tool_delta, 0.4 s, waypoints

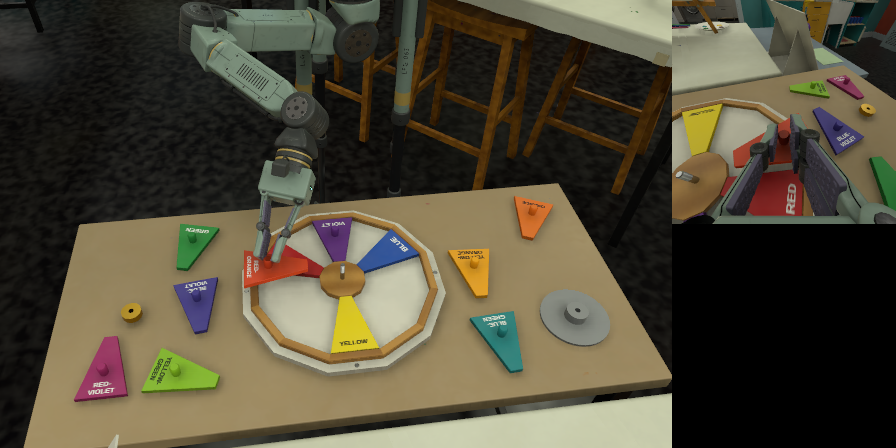R -109 734 651, -23 54 -81, -97 -4 25, 15. Base. Camera 830, 0 72 70, 100 0 0

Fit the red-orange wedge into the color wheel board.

R479478512502500498493
